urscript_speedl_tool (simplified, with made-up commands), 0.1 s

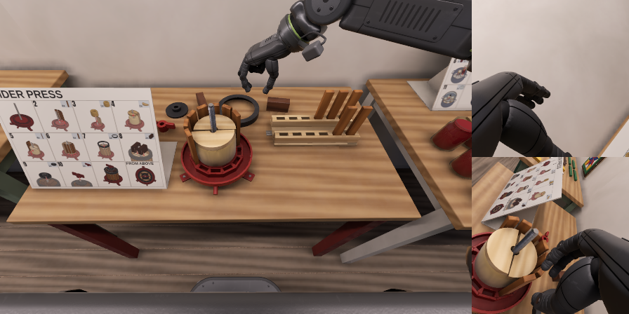R 49 288 400, -2 100 1, -96 -2 30, 27, tips 12 19 104, 20 59 105, 6 59 105, -8 33 56, -18 33 50. L -404 164 324, 27 79 56, -34 62 -71, 81, tips 13 10 103, 18 -89 104, 3 -90 105, -11 -90 102, -24 -88 86. Base. Head 0 54. Camera 583, 0 81 58, 100 0 0

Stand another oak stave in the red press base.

right: speedl(in_tool([-0.218, -0.154, 0.042, 0.02, -0.03, 1.09]), a=5)
right: rq_move(170)
right: set_thumb([0.000, 0.000, 0.000])
right: set_index([0.000, 0.000, 0.000])
right: set_middle([0.000, 0.000, 0.000])
right: set_ring([0.000, 0.000, 0.000])
right: set_little([0.000, 0.000, 0.000])
left: speedl(in_tool([0.000, 0.000, 0.000, 0.00, 0.00, 0.00]), a=5)
left: rq_move(0)
left: set_thumb([0.000, 0.000, 0.000])
left: set_index([0.000, 0.000, 0.000])
left: set_middle([0.000, 0.000, 0.000])
left: set_ring([0.000, 0.000, 0.000])
left: set_little([0.000, 0.000, 0.000])
set_base([0.000, 0.000, 0.00])
set_head([0.00, 0.00])
